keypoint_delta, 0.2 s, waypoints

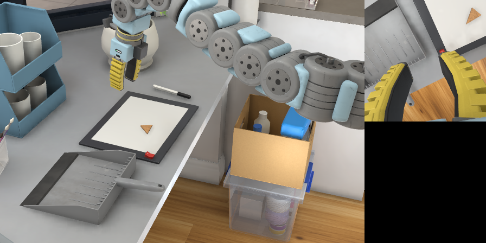R -131 746 1362, -13 98 12, 53 -3 85, 39. Camera 1826, 1 54 84, 100 -2 0

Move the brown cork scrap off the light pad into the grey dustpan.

R503507503499500509495500500
